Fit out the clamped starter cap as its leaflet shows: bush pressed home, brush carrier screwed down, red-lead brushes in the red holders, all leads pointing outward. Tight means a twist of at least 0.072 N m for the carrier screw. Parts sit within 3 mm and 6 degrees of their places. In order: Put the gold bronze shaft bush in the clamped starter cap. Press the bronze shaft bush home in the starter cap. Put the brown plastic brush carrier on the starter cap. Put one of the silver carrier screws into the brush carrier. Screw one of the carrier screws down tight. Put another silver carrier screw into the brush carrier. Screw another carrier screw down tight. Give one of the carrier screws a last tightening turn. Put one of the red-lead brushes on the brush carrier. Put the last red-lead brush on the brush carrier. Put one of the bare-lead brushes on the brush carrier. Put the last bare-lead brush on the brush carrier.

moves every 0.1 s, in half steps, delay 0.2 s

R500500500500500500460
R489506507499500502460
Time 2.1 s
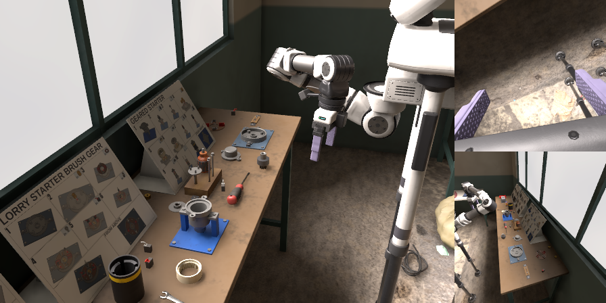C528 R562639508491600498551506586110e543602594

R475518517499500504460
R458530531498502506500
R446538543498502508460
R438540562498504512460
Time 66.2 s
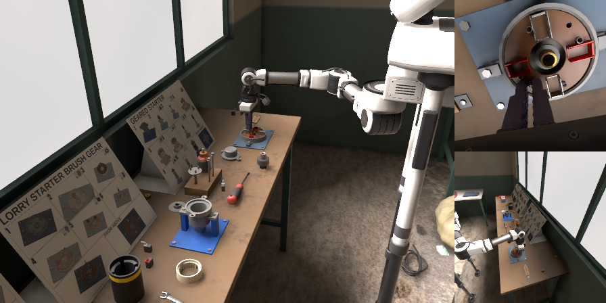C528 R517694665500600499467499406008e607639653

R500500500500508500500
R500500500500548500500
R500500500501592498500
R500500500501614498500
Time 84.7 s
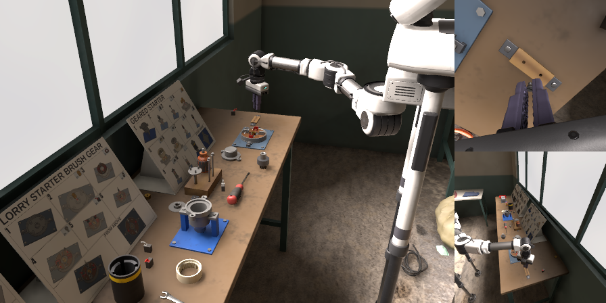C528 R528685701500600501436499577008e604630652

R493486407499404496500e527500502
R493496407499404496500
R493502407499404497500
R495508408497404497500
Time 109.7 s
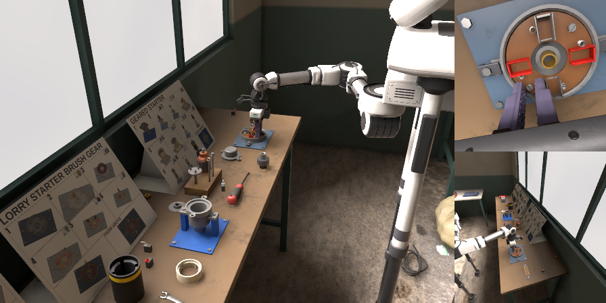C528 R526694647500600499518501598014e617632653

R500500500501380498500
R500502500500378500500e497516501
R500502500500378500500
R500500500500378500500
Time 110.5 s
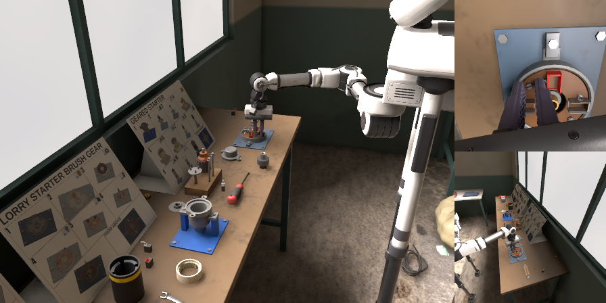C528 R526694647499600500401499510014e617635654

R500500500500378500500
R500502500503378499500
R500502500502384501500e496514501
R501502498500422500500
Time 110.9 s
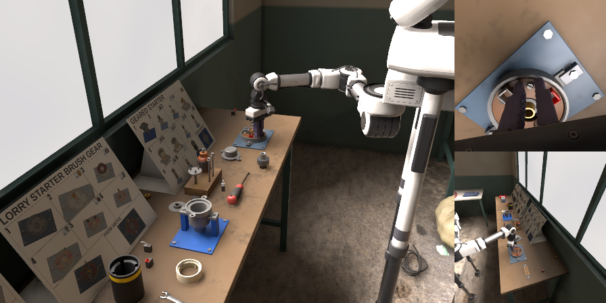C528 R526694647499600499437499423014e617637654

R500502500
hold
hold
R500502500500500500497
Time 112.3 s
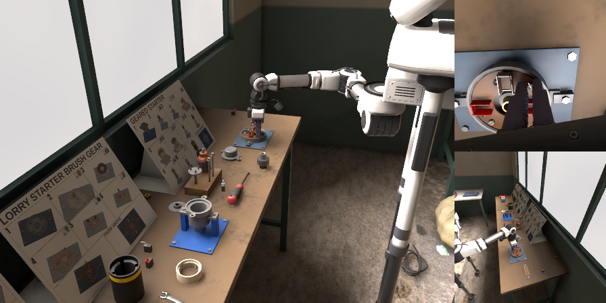C528 R526694646499600499489499401007e617638654

R499502502500616500500
R499502502500622500500
R500502500500622500500
R500502500500622500500
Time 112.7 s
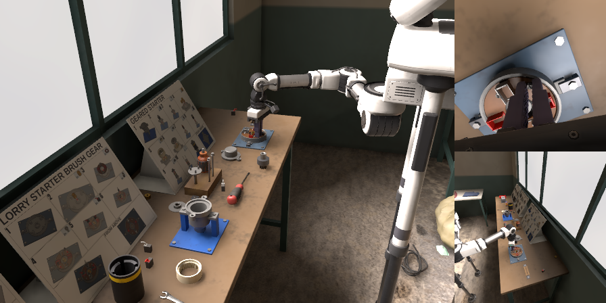C528 R526694647500600499440499420007e617637654

R500502500499622502500e500502500
R500502500499622502500
R498502499499622502500
R498502499500620500500
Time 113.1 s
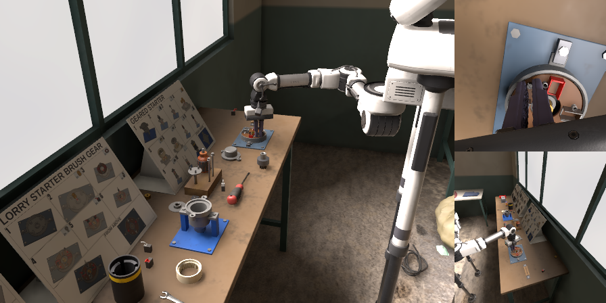C528 R526694647500600500400500496007e617636654

R498502499500620500500
R497502501500622500500
R496502501501622503500e500500500
R496502501501622503500
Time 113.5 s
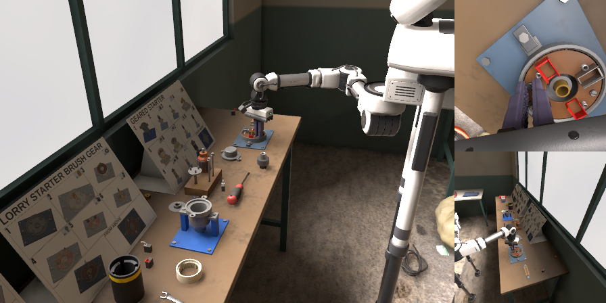C528 R527694647500600499433501574007e617635654

R496502501501620503500
R495502503500620500500
R495502503500622500500
R497502503501622503500
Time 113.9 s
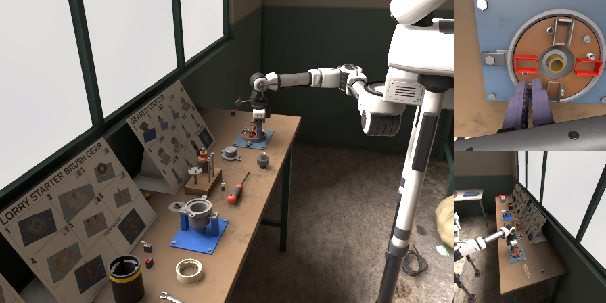C528 R527694646500600499514501599007e617635654

R497502503503622503500
R497500503502622501500e500500500
R497502503500620500500
R497502503502620501500
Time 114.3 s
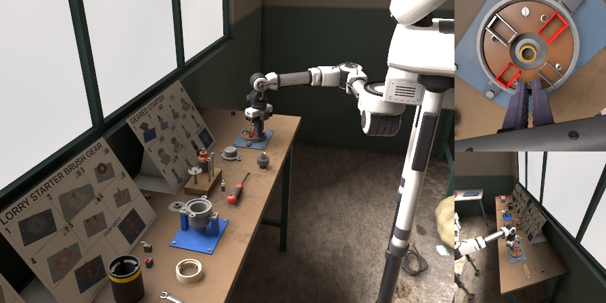C528 R527694646500600499585501552007e617633653

R499502504502622501500
R499500504502622501500
R499500504500622500500
R499500504500616500500
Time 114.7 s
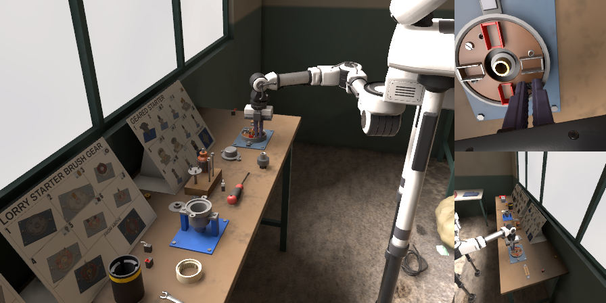C528 R526694646500600499595500468007e617632653

R499500504502576501500
R499500504502532501500
hold
hold
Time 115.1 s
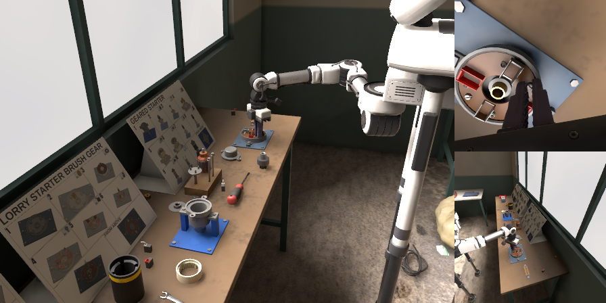C528 R526694646500600499547499412007e617630653

R500500500500500500500
hold
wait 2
R500500500500500500506
hold
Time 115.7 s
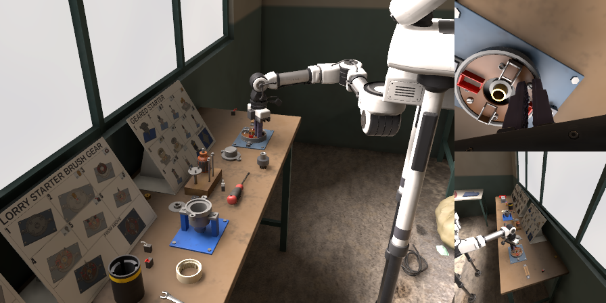C528 R526694646500600499543499410007e617629653

hold
hold
R500500500500498500500
R499500502502462501500
R499498502502416501500
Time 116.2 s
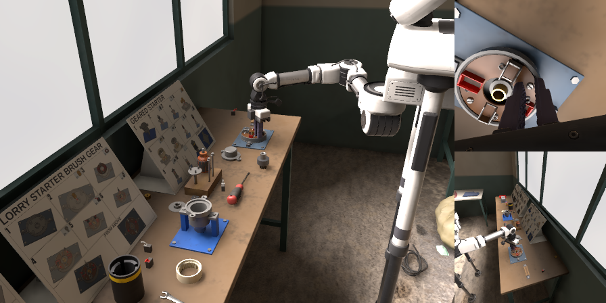C528 R526694646500600499543499410013e617629653

R499498502500388500500
R499500502500380500500
R500502500500378500500
R500500500500378500500
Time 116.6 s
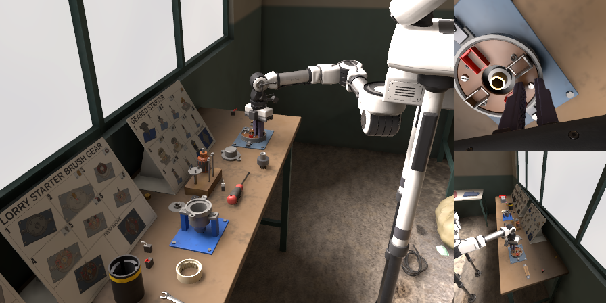C528 R526694647500600499581500441013e617630653

R500500500500380500500e504512501
R500500500502380501500
R501500498502378501500
R500500500500378500500
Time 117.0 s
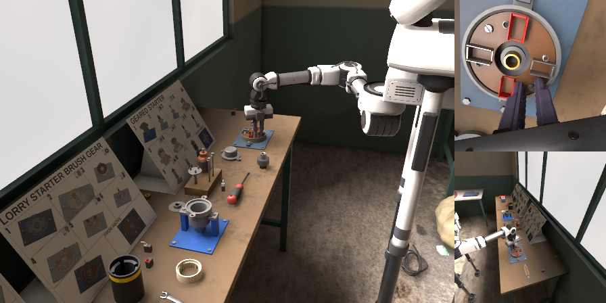C528 R526694647500600499599500514013e617632653

R500500500500380500500
R500500500500380500500
R500500500500378500500e502510501
R499500502500378500500
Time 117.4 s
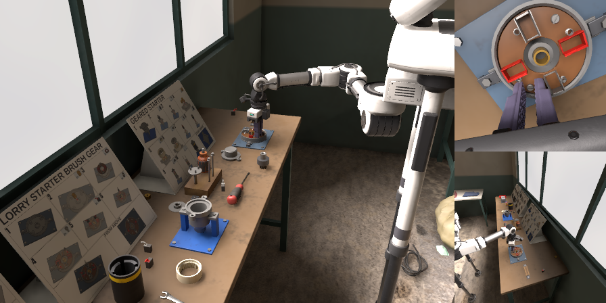C528 R526694647500600499543501590013e617633654

R500500500502378501500
R500500500502380501500
R500500500500380500500
R500500500501380498500
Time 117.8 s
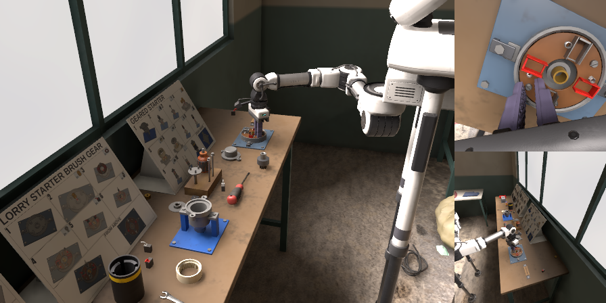C528 R526694647500600500457500590013e617635654

R500500500500378500500e502508501
R500500500500378500500
R500500500500378500500
R500500500501378498500
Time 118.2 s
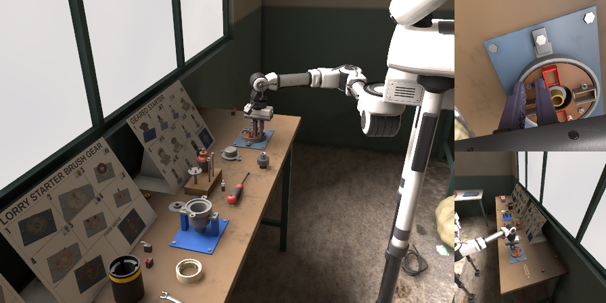C528 R526694647499600500403499525013e617636654

R500500500500380500500
R500500500500380500500
R500502500502378501500e502512501
R500502500502380501500
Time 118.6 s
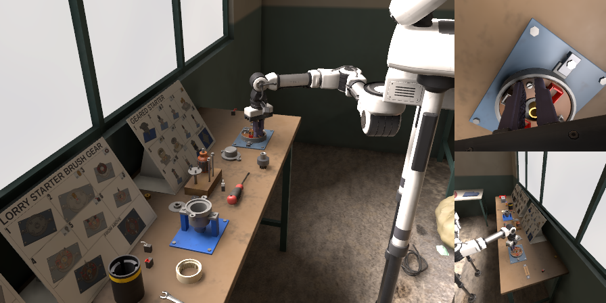C528 R526694647500600499419499442013e617637654

R500502500500414500500
R500502500500462500500
hold
R502502501500500500500
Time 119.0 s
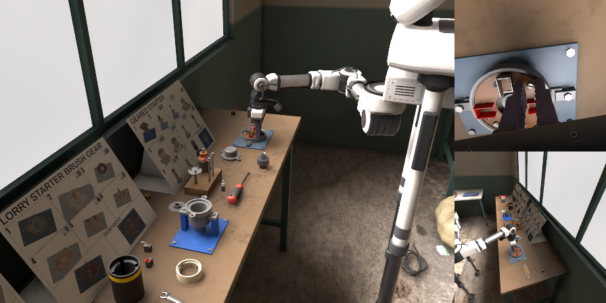C528 R526694647499600499484499401013e617638654

hold
R502502501501500498497
hold
hold
R501502503500502500497
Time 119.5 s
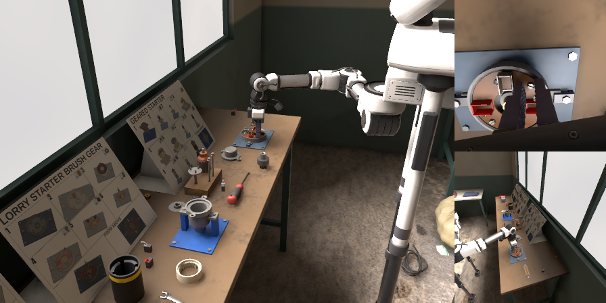C528 R526694647499600499489499401013e617638654

hold
R499502502
hold
R499502502500534500500
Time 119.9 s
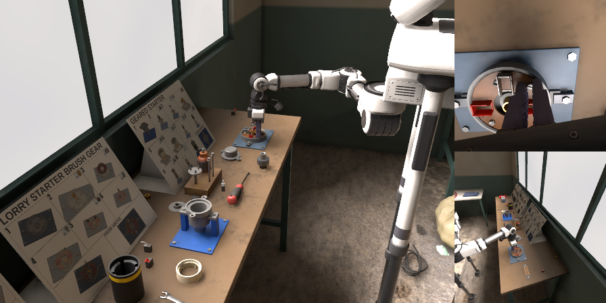C528 R526694646499600499488499401008e617638654

R499502502500582500500
R501502503500614500500
R499502502500622500500
R499502502500622500500
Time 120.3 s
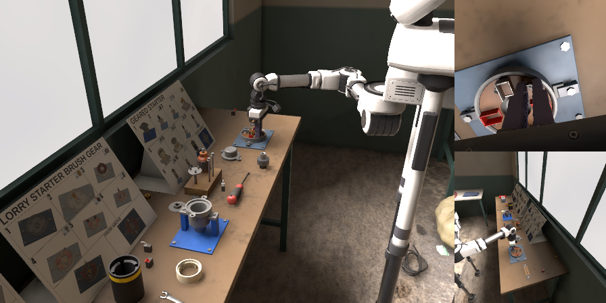C528 R526694647499600499453499412008e617638654

R500502500500622500500e500502500
R500500500500622500500
R500500500500622500500
R498502499500620500500
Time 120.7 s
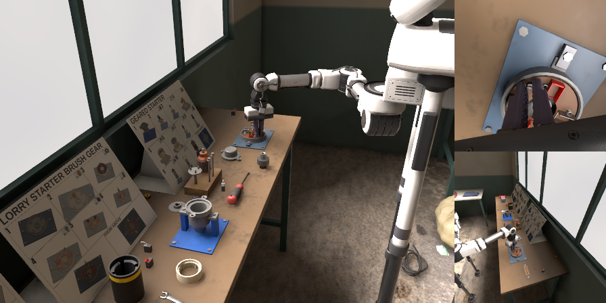C528 R526694647499600499402499480008e617637654

R498502499500620500500
R497502501500622500500
R497502501502622501500
R497502501502620501500e500500500
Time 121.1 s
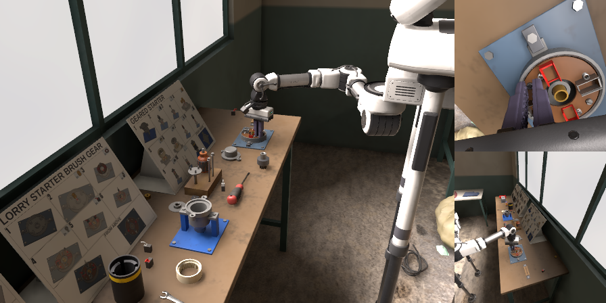C528 R527694647500600499422501563008e617636654

R499502502501620503500
R499502502499622502500
R501502503500622500500
R499502502500620500500
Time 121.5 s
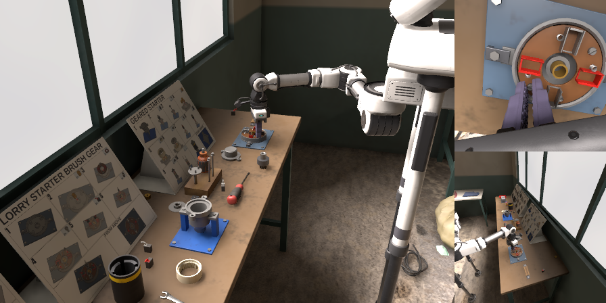C528 R526694646500600499498501600008e617635654

R499502502500620500500
R499502502500622500500
R502500501501620498500e500500500
R500500500501586498500
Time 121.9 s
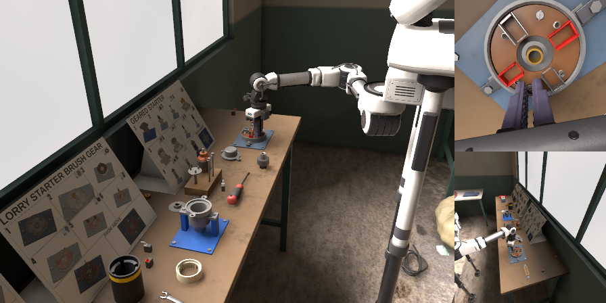C528 R526694647499600499576501565008e617634654

R500500500500540500500
hold
hold
R501500498500498500506
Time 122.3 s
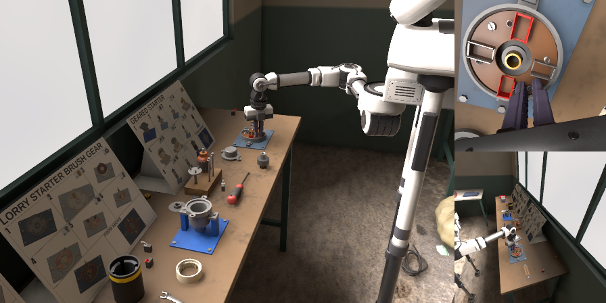C528 R526694647500600499598500521008e617634654

hold
R501500498500500500500
hold
R501500498500500500500
R499498502513484504500
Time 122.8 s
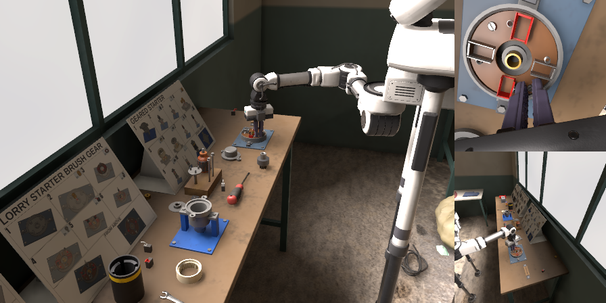C528 R526694647500600499598500521008e617633654

R499494504530464510500
R498492506543454516500
R496492505546452521500
R496492505544456525500
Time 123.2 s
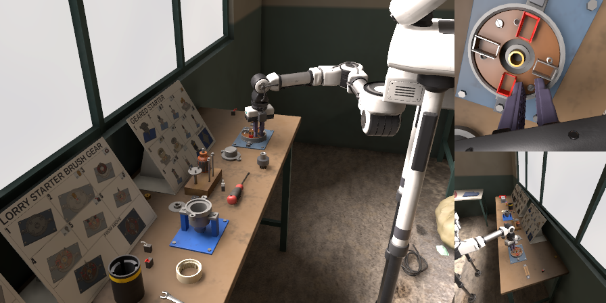C528 R526694647496599510594501533014e618631653

R496494507543458529500
R496494507540460532500
R496500501536460533500
R498504499525472525500
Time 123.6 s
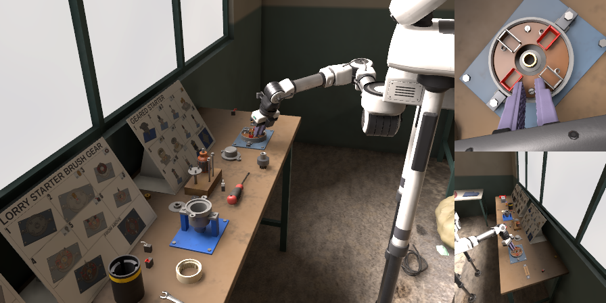C528 R525692648471589536579501561014e629628653

R499512497
R500512500
R500508500500500500500
R499506502
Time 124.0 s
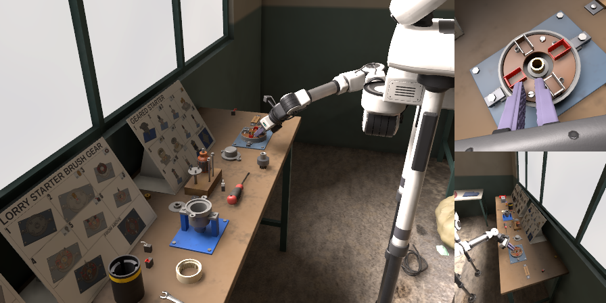C528 R525693648449575543565500576014e639633651

hold
R499506502498500499486
hold
hold
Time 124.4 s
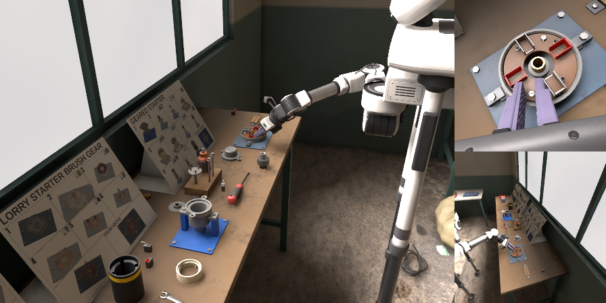C528 R525693648448574543565500576014e639634651

hold
R499506502499502497500
R501506503501516498500
R501506503500536500500
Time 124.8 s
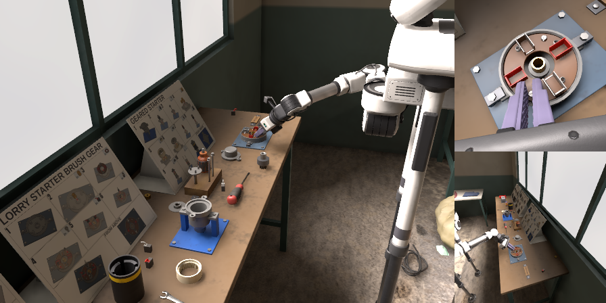C528 R525693648448574543564501577008e640634651

R501506503500548500500
R501506503500552500500
R501506503497554501500e422510506
R502506501497552501500
